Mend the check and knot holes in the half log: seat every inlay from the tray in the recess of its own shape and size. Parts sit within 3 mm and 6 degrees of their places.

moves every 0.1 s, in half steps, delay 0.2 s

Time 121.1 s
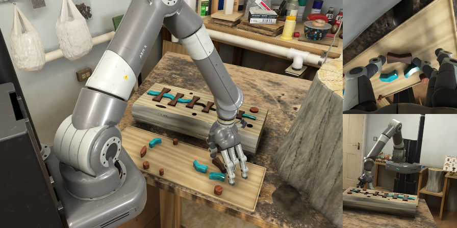C535 R548689443502600498548497412074t500450676i530603672m500547678r470607670e490539431

R500468500497568501500i500510492r500510492
R501488503497580501500i500506495
R502498501497584501500r500503497
R498502499497584501500
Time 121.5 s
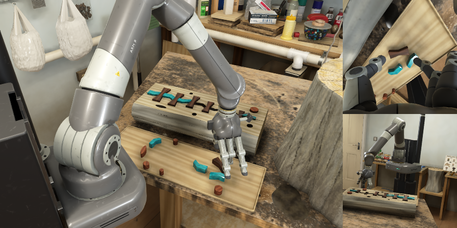C535 R548679443500600497508497400074t500450676i530622659m500547678r470622659e482538434

R500502500497584501500
R500504500497582501500
R500506500497576501500
R500512500500564500500
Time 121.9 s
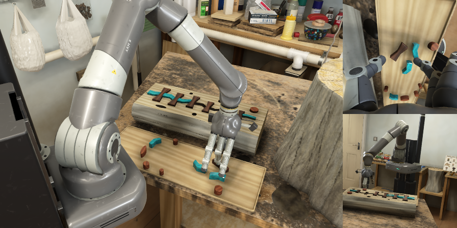C535 R548680443497600496446495416074t500450676i530625657m500547678r470624657e477545441

R500520500500548500500
R501526498499532502500
R501526498499514502500
R500518500
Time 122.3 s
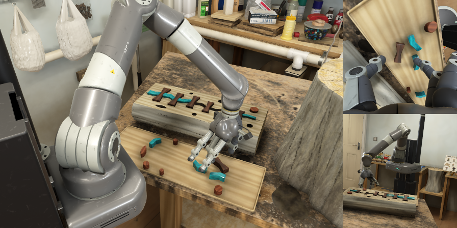C535 R548683443495600497415494448074t500450676i530625657m500547678r470624657e477551446

hold
hold
hold
Rt500508500m500492500
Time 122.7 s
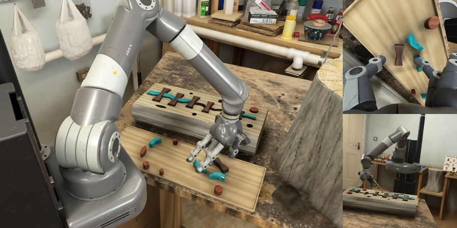C535 R548686443494600497413493451074t500450676i530624657m500547678r470624657e478552447

Rt500512500m500488500
R500500500t500512500m500488500
Rt500512500m500488500
Rt500512500m500488500
Rt500502499m500497499
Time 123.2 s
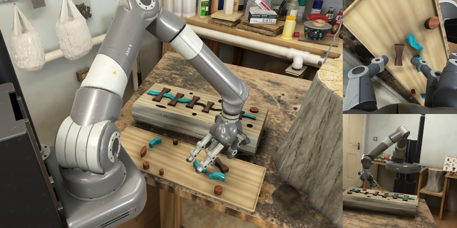C535 R548686443494600497413493451054t500460676i530624657m500537678r470624657e478552447

Rt500505499i500498501m500492498r500497503
Rt500505500i500500499m500497500r500501500
Rt500505499i500500499m500494499r500499501
Rt500502500i500502498m500500501r500501499
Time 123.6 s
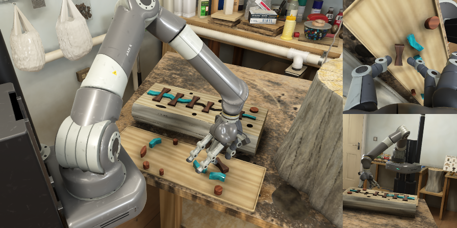C535 R548686443494600497413493451040t500466676i530624658m500529677r470624657e478552447

Rt500501500i500501500m500498500
Rt500505499i500499502m500493498r500497503
Rt500501500i500500501m500499500r500501500
Rt500504499i500497502m500494498r500497502
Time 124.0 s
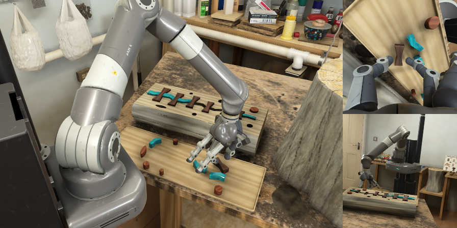C535 R548686443494600497413493451032t500470675i530625656m500525678r470624657e478552447

Rt500499501i500501499m500504502r500501498
Ri500503497r500502498
Rt500499501i500505496r500503497
Ri500504496r500503497
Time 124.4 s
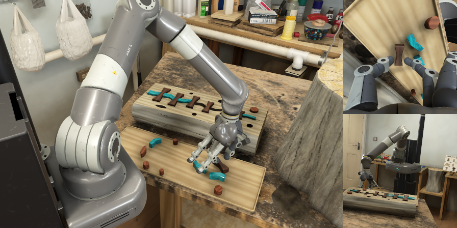C535 R548686443494600497413493451025t500473675i530620661m500521676r470620661e478552447

Rr500503497
R500508500t500505500i500501499m500494500r500506495
R500524500
R500532500t500505500
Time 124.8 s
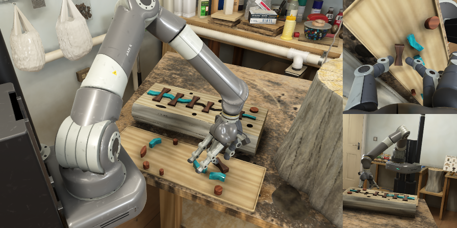C535 R548686443494600497413493451030t500472676i530625657m500525678r470618663e478553447

R501528498t500505500m500494500
R500516500t500505500m500494500
Rt500505500m500494500
Rt500505500m500494500
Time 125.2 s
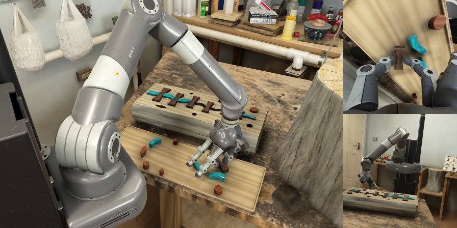C535 R548692443494600497413493451017t500478676i530625657m500518678r470624658e480556449

Rt500501500m500498499
R500492500t500504498i500497502m500493496r500499501
R500476500t500507497i500493506m500487494r500495504
R500448500t500509496i500493506m500485493r500491508
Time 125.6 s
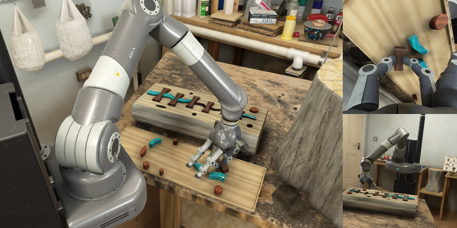C535 R548692443494600497413493451012t500480676i530625657m500515679r470624657e480556449

R499418502i500492506m500486494
R501402507500492500500t500509497i500492506r500492506
R504400521500476500500i500492506r500492506
R509416539500458500500i500492505r500492506
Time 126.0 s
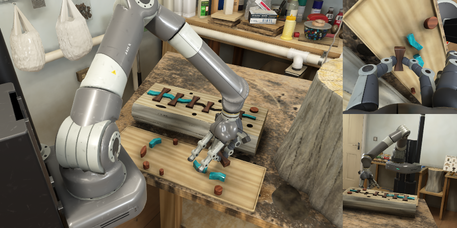C535 R548681444494600497413494451009t500481675i530618663m500514677r470617663e476550446

R510444555498442499500i500492505r500492505
R512470565497434501500i500492505r500496502
R511486569499430502500i500492505
R514492566500428500500i500492505r500497502
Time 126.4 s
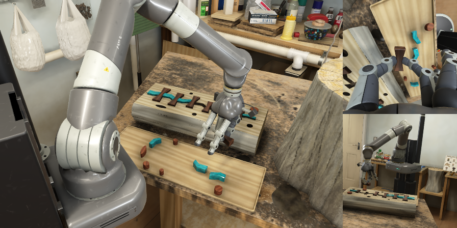C535 R550663453496600495436494423009t500481675i530607670m500514677r470607671e472541439

R512492565500428500500i500494503r500494503
R512492567502430501500
R511492569502430501500
R512490567503430499500i500498501m500486495r500496502
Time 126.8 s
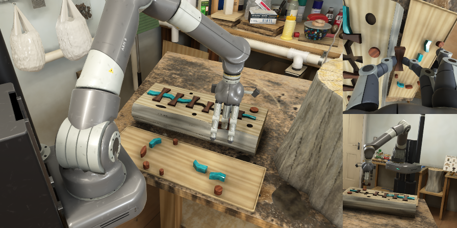C535 R553661466499600493479493402009t500481675i530599675m500514677r470604672e475542439

R512490567503430499500
R512492565500430500500i500497501r500496502
R512492567500430500500
R511492564502430501500
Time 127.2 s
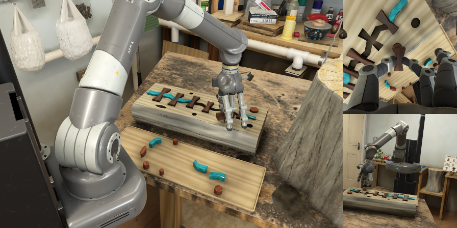C535 R555659481502600494533493406009t500481675i530597676m500514678r470598675e479544440

R510494560503434499500
R509500552503442499500
R507512543502454501500
R507518529502470501500
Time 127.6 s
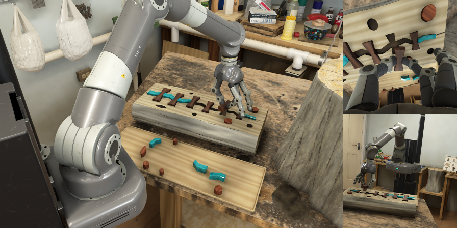C535 R558658495505600495577493436009t500481676i530594676m500514678r470596676e485548441

R503522512500486500500
R501518503
hold
R501502498503500499500
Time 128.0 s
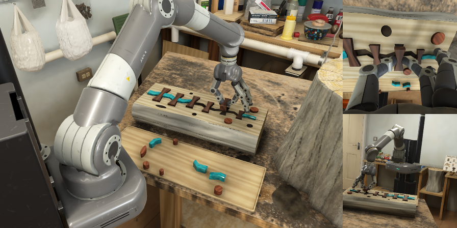C535 R559662502505600497590494458009t500481676i530594676m500514678r470596676e489553443

hold
R500498500
hold
hold
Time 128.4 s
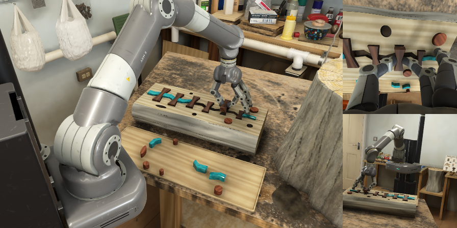C535 R559662502506600498590494458009t500481676i530594676m500514678r470596676e489552443

hold
R500508500490500507500
R501518503482500511500
R503522503486500507500
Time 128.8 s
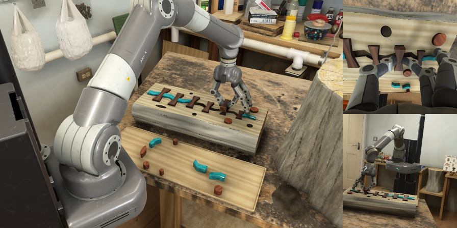C535 R559663502504600495590494458009t500481676i530594676m500514678r470596676e490555444

R501514503
R500502500
R502502501503500499500
R500506500513500495500
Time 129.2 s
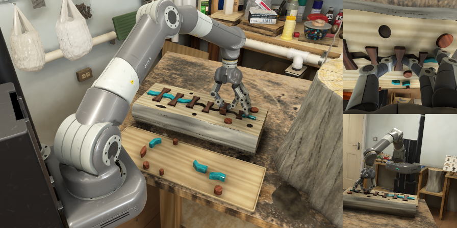C535 R559666503501599489591494458009t500481676i530594676m500514678r470596676e492560447

R496506494525500489500
R496500494519500491500
hold
R501502503
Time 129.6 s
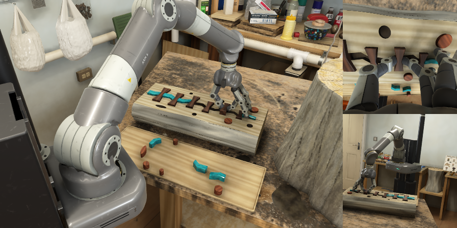C535 R559667502506600501590495457009t500481676i530594676m500513678r470596676e489553443

hold
Rt500507497m500490496r500499500
Rt500502499m500496499
R500502500t500499500m500501500r500501500
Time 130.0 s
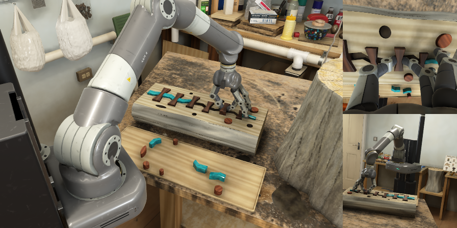C535 R559667502506600501590495457009t500481676i530594676m500514678r470595676e489553443

Rt500498500m500502500r500501500
R500500500t500497500m500503500
Rt500496500m500504500
R501496498t500487500i500515492m500514500r500514492
R500482496500502500500t500490500i500517491m500512500r500520487
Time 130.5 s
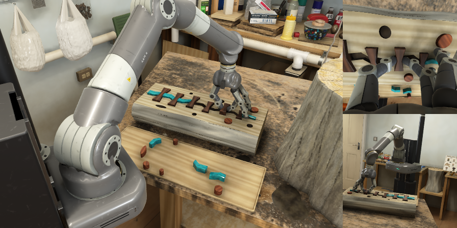C535 R559667502506600501590495457014t500479676i530594676m500516678r470596676e489553443

R495468487500508500500t500493500i500517490r500520487
R480472462500526500500i500516489r500516489
R465484436500546500500i500514489r500510492
R459492420499556502500i500511491r500507494
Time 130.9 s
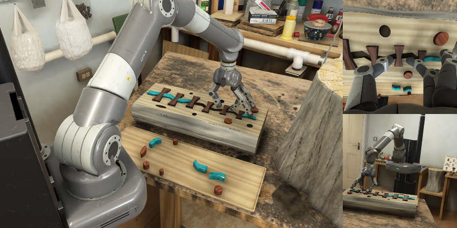C535 R558663500507600501588495452036t500469676i530611667m500528678r470615665e486548441

R458496413497560501500
R459500411497560501500e449466481
R456500412497560503500
R456500412497562503500i500501500
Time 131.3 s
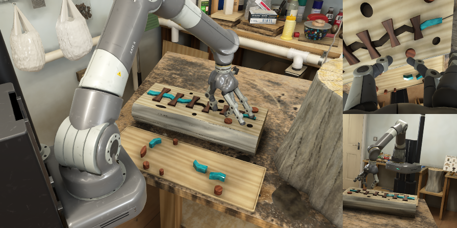C535 R549661482506600498560495420037t500469676i530623658m500529678r470623658e476538435

R456500412499562502500
R456500412499560502500
R456500412497560503500
R457508415497558503500
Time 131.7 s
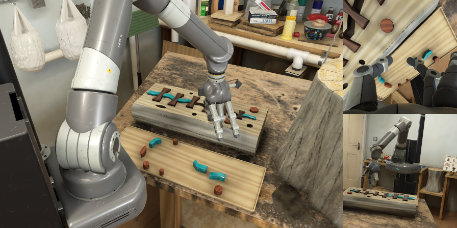C535 R539661463503600496517496401037t500469676i530625657m500529678r470624657e467531429

R460524418499556502500
R469556433499546502500
R479584453499532502500
R490588478497516501500
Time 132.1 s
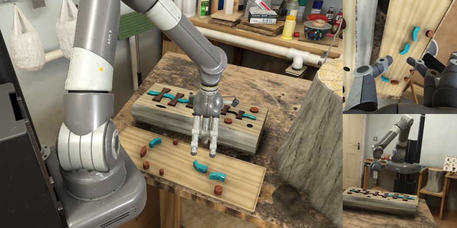C535 R530665444500600496473496404037t500469676i530625657m500529678r470624657e464528426

R497576492
R499554497500500500500
R499532497
R500514500
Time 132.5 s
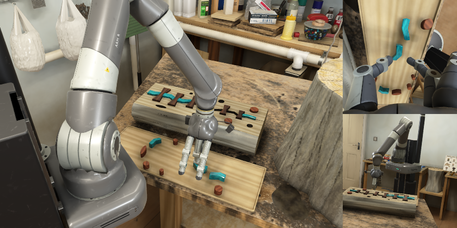C535 R528683440498600494463494407037t500469676i530625657m500529678r470624657e470536435

R499504502
R500500500
hold
R500502500t500504500m500495500
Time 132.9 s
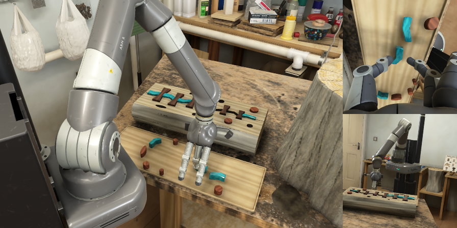C535 R528686440498600495463495407037t500469676i530625657m500529678r470624657e471537436

R500516500t500505500m500494500
R500528500
R500530500t500505500m500494500
R500522500t500505500m500494500
Rt500505500m500494500
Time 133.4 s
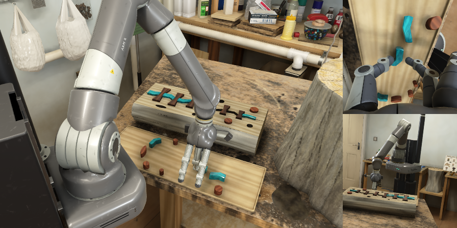C535 R528690440498600495463494407027t500473676i530625657m500524678r470624657e474540438

R501502498t500505500m500494500
Rt500505500m500494500
R500498500t500502499m500495498
R500484500t500505498i500497503m500490496r500496504
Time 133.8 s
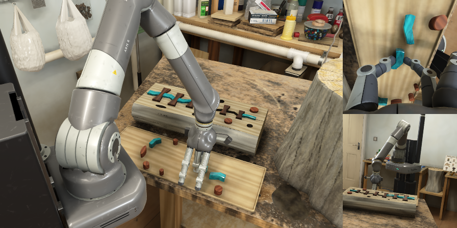C535 R528693440498600495463494407018t500477676i530625657m500519679r470624657e475541439

R500462500t500509496i500492506m500485493r500493506
R500430500i500492506r500492506
R500406504500494500500t500511496i500492506m500485494r500492506
R500398515500480500500t500510497i500492506r500492506
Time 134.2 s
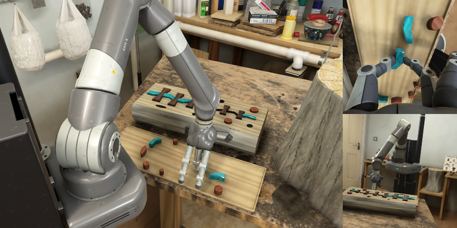C535 R528689440498600495463495407016t500478676i530622660m500517678r470621660e473539437

R502406529499464502500i500492505r500492505
R504434546497446501500i500492505r500492505
R506464555498432499500i500492505r500492505
R507482562500426500500i500492505r500492505
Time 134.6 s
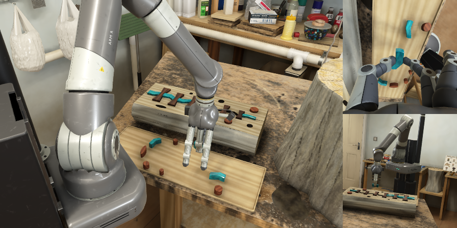C535 R528666444499600495482495402015t500478676i530610668m500517678r470610668e463527424

R507490562500424500500i500492505r500492505
R505494562500424500500i500491504r500491504
R502494563500426500500
R502494563500426500500
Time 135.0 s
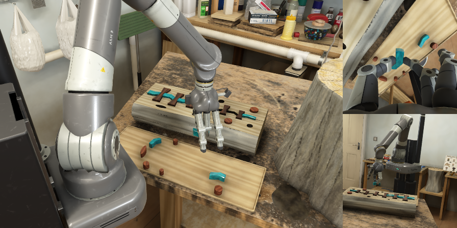C535 R530662458502600495538494408015t500478676i530601673m500517678r470601673e465527424

R505494562502426501500i500498501r500498501
R506494560502424501500
R506494560502424501500
R503494561500426500500
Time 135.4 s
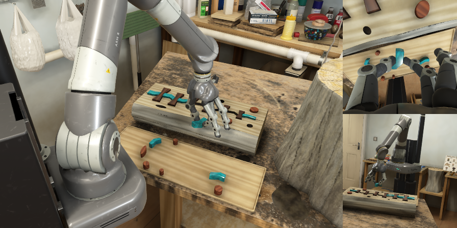C535 R531661472505600497583494444015t500478676i530596676m500517678r470595676e470529426

R503494561500426500500
R505492562502424501500
R508492561502424501500
R506494560502426501500
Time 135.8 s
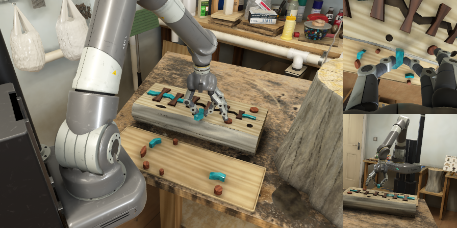C535 R531660484505600499599494491015t500478676i530595676m500517678r470595676e474531427

R505494562502426501500
R505494562500426500500
R506494560501426498500
R505496557502428501500
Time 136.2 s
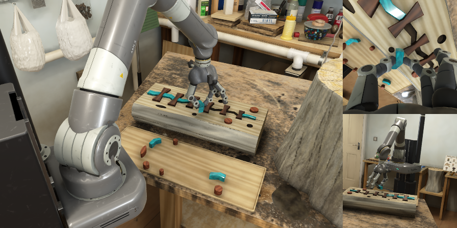C535 R533658497504600502588495548015t500478676i530595676m500517678r470595676e480535430

R505496553502432501500
R506506545502444501500
R502516534502458501500
R502522521501476498500
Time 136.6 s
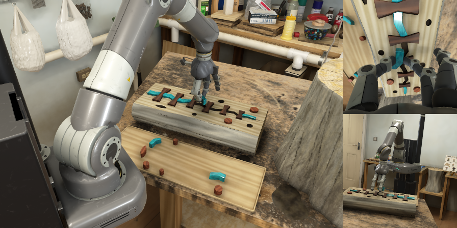C535 R534657511502600505545495589015t500478676i530595676m500517678r470595676e489542434

R500522509501490498500
R497514501
hold
hold
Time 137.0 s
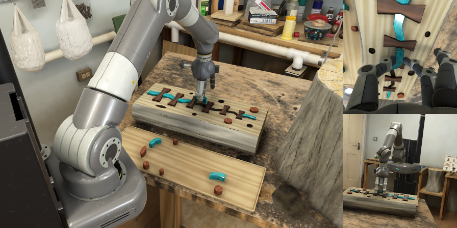C535 R534662515502600505530495595015t500478676i530595676m500517678r470595676e491546436

hold
hold
hold
R501500498
hold
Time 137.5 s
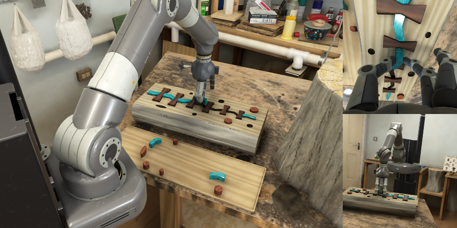C535 R534662515502600505530495595015t500478676i530595676m500517678r470595676e491546436

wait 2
R500498500499502502500
R501498498497504501500
R500500500494502489500
R497502501494500480500
R495504502496500485500
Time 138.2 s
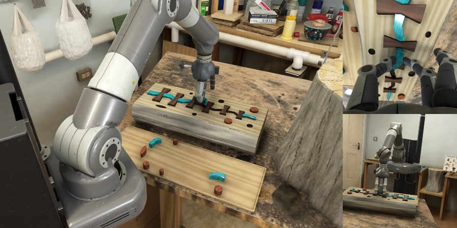C535 R535662515502600504532496595015t500478676i530595676m500517678r470595676e489546437

R497508501
R500506500499500497500
R497504501500500500500
R498506499504500515500
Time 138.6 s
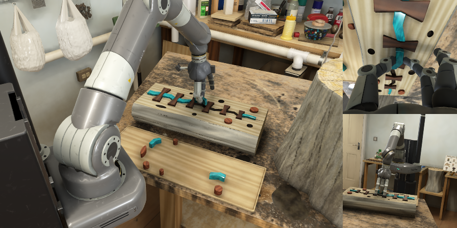C535 R534663515511599501531496595015t500478676i530595676m500517678r470595676e486546439

R508512497508500526500
R511516496507500519500
R503514499503500503500
R497508501
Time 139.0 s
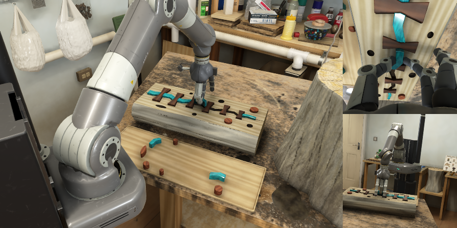C535 R535666515500600504532496595015t500478676i530595676m500517678r470595676e492548437

R498504499499500497500
R503500499
hold
Rt500508497m500489496
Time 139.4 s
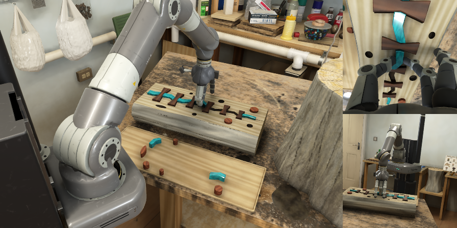C535 R534667515501600504531496595015t500478676i530595676m500517678r470595676e492548438

R500500500t500503499m500496499
R500502500t500499500m500501500
Rt500498500m500502500
R500500500t500496500m500503499
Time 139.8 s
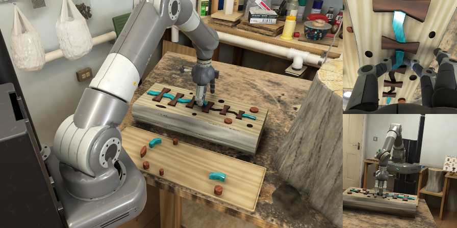C535 R534667515501600504531496595016t500478676i530595676m500518679r470595676e492548438

Rt500495500m500503499
R499496497t500491500i500514493m500508499r500514493
R497484497500498500500t500491500i500520489m500507500r500520489
R492472494500494500500t500496500i500522486r500522486
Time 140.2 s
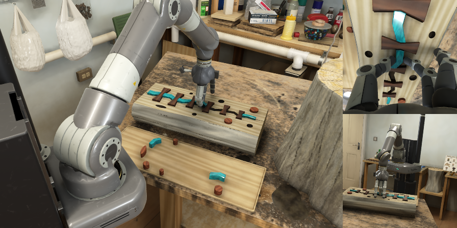C535 R534667515501600504531496595022t500476676i530595676m500520678r470595676e492548438

R469472477500478500500t500500501i500516489r500516489
R446482458500460500500t500502500i500511491r500512491
R433490450500450500500i500507494e476450461
R428496445500446500500i500503497r500504497
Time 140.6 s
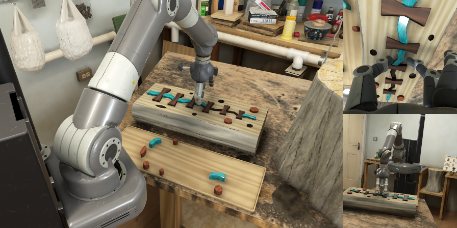C535 R530662512501600505520495598034t500469676i530619662m500527678r470619662e489541432

R424500446500444500500i500503497
R426500445499444502500i500503497
R426498445499444502500i500503497
R426498445500446500500i500503497r500502498
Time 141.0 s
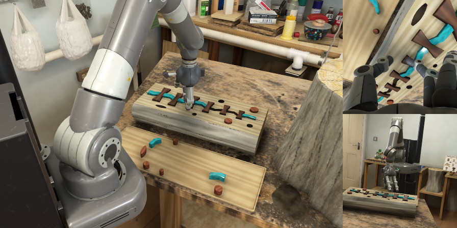C535 R513662500499600505478495597033t500470676i530620661m500527678r470623658e485531423

R424500446500446500500i500503497
R425502446499446502500i500503497
R430514446499446502500i500503497r500503497
R433532450499450502500
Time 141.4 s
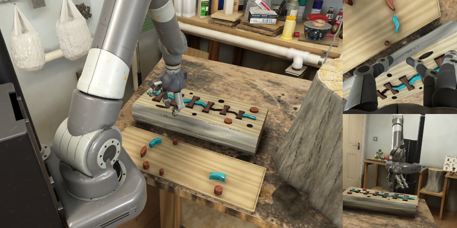C535 R499661489497600505443494582033t500470676i530618663m500527678r470623659e481525415

R448562464499462502500i500505496
R469584477497476501500i500506495
R485584489
R495570496500498500500i500505496
